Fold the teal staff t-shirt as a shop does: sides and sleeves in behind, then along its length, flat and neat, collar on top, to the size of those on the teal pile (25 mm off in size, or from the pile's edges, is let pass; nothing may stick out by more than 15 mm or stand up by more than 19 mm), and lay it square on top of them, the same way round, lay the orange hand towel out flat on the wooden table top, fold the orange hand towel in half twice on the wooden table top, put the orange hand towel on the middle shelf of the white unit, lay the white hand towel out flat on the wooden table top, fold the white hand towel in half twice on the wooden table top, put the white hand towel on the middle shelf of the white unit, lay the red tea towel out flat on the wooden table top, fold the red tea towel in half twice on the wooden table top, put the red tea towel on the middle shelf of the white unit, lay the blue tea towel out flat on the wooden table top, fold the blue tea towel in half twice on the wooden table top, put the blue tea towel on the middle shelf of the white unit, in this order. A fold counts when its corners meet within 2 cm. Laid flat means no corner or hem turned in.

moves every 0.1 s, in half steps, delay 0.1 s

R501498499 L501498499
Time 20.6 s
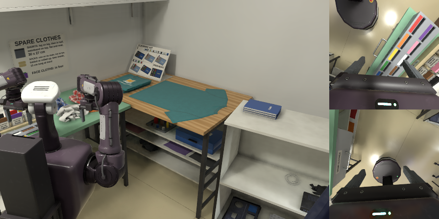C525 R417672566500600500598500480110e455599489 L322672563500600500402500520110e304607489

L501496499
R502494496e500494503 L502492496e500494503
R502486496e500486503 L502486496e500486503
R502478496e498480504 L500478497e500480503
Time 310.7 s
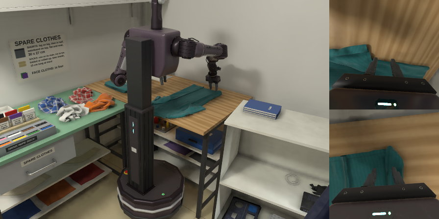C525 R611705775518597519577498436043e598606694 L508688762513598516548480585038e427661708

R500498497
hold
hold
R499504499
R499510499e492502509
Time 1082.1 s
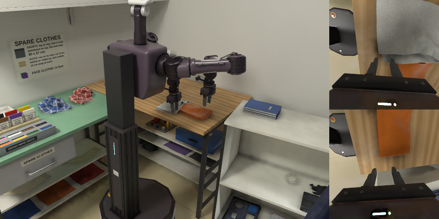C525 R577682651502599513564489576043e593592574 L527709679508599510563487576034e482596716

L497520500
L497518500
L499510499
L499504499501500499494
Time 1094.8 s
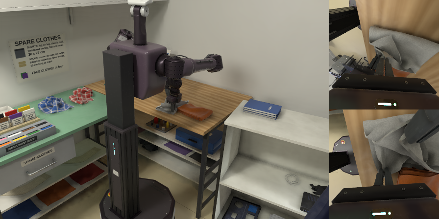C525 R524711682495599510564496577004e578609632 L517692702519587454560527575003e437593733

hold
R500500497500500500514
hold
hold
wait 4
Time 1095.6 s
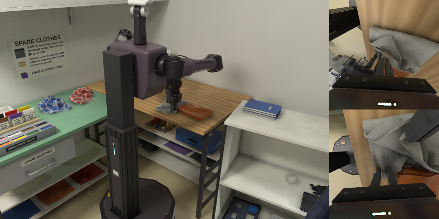C525 R524711682495599510564496577018e578609632 L517692702519587454560527575003e437593733

hold
R497498497
R495498494
R492496488
R490492485e499494501
R490488485501500499504e499492501
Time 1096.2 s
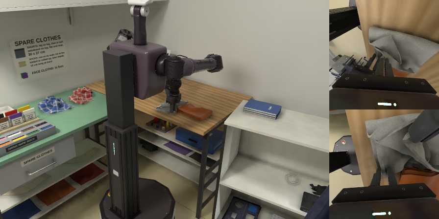C525 R523710680495599510564496577018e578608632 L517692702519587454560527575003e437593733

R491484487e500492500
R492480485500500500507e503492497
R498472486e507484493
R504468486501500501513 L500498497
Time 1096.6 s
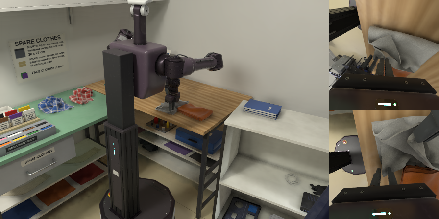C525 R522705677495599510564495577031e579606632 L517692702519587454560527575003e437593733

R509468486501500504500
R519468483501500504507
R530468476502500506500
R533470476504500504504
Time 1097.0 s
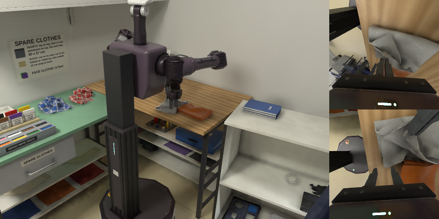C525 R527698674491599512564496576042e585602624 L517692702519587454560527575003e437593733

R528476480503498503500
R518486487
R507494493
hold
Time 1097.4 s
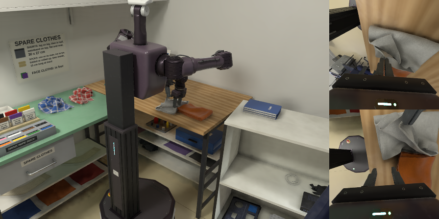C525 R530695672490599513564496577042e588600617 L517692702519587454560527575003e437593733

hold
hold
R515494490
R531488481500502497500 L499498496503500500500
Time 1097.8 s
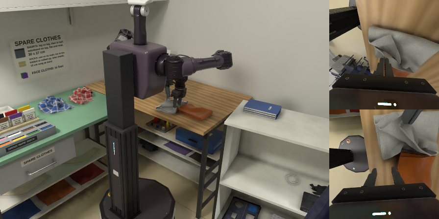C525 R531695671491599512564496577042e588600616 L517692702519587454560527575003e437593733

R546482470502502496500e515480457 L502498493506500500500
R557478465500500494500 L503498492507502499500
R562478464500500494500 L502500487507502499500
R560482465500500494500 L504500486507500499500
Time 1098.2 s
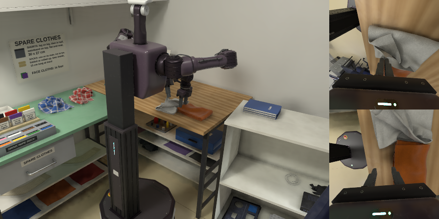C525 R545690663495599513564493576042e592595604 L518692700519589458560523576003e438592733

R555484472500500494500 L505498485508500501500
R554484476 L507500483510502502500
R554484476500500497500 L510502478514502504500
R555486478 L511506474518502505500
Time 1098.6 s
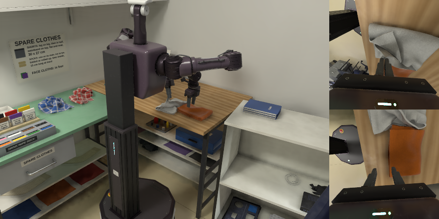C525 R557687658497599513564491577042e594594591 L520693696517593466561517578003e442591733

R552488480 L513510467520502504500
R549490483e498490464 L515512465520502504500
R542490487e497492473 L513514467520502504500e560494484
R532492491 L512514471520502504500e559492482
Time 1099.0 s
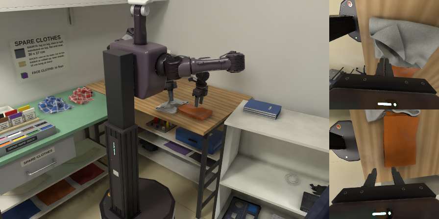C525 R567685655497599514564491577042e594593581 L523696689513597480562508578003e454590730

R523494493 L511514474520502501500e558498481
R516496494 L510516475520502498500
R512496495 L507518475520502496500
R510498496 L507520478522500494500
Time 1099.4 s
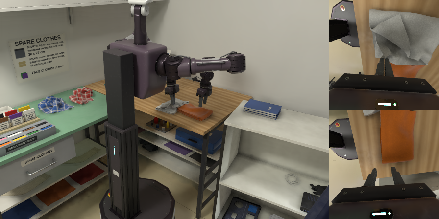C525 R572684654497599513564491577042e594593578 L526700684514599495563495578003e465590726

R509498498 L505520479520500496500
R506498498 L505520482520502496500
L504520486519502497500
L502518487514500498500
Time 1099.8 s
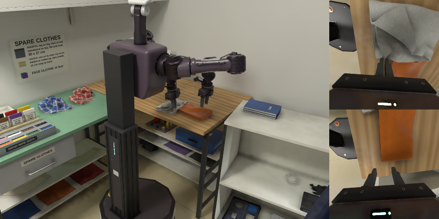C525 R573684654497599513564491577042e594593577 L527704680517598508563483576003e476593720

L502516490511498498500
L502514490509500498500
L502512493506500498500
L499508496506500498500
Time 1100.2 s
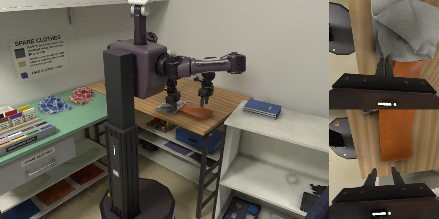C525 R573684654497599513564491577042e594593577 L528708678518597515562477575003e481595717

hold
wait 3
R497498500
R496498501
hold
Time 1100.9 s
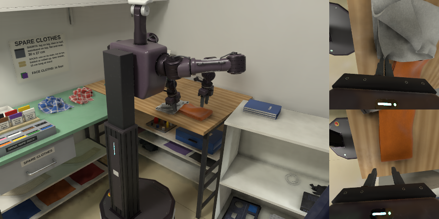C525 R573684654497599513564491577042e594593577 L528708678518597516562476574003e482596716

R496498501
hold
hold
L496500498
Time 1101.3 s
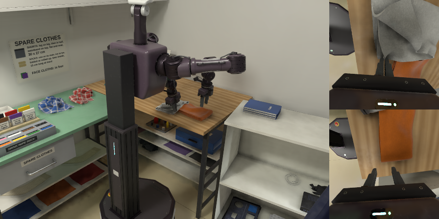C525 R573684654497599513564491577042e594593578 L528708678518597516562476574003e482596716

L495500497
L492502494e506498495
L491502492
L492500494
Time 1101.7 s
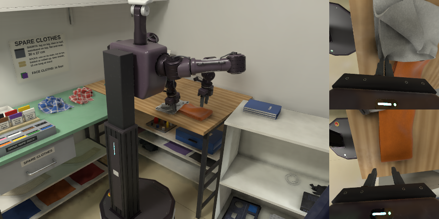C525 R573684654497599513564491577042e594593578 L527709677518597516562476574003e483595715

L495500497500500500515
L496500498
hold
hold
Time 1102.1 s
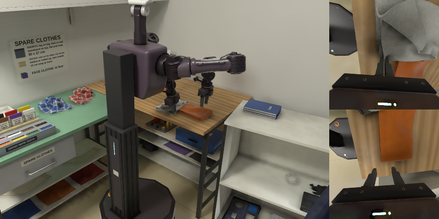C525 R573684654497599513564491577042e594593578 L527709677518597516562476574018e483596715

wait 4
L497498500
L496494498
L495488497499500501504
L495480497497500503500
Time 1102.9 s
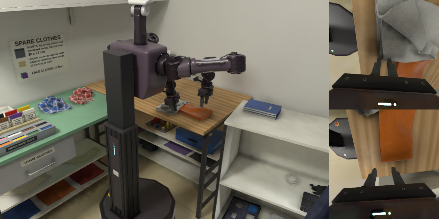C525 R573684654497599513564491577042e594593578 L527708677518597516562476574018e483595715

L494474500496500504509
L493470504494498505500
L491466511494498505506
L490462522494500508500
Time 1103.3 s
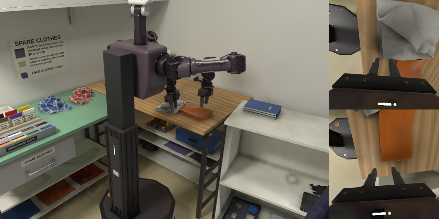C525 R573684654497599514564491577042e594593578 L526702677515598513562481576032e479591718

L487460533494500508506
L483458544492500509500
L484456551492500509503e453468520
L486462547495500507500e461470513
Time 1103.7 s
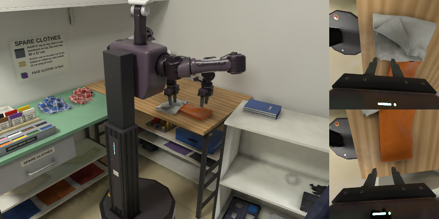C525 R573684654497599513564491577042e594593578 L523692687507600507564490576042e469584723

L488472538497500505500e473480508
L493484519
L497494505
hold
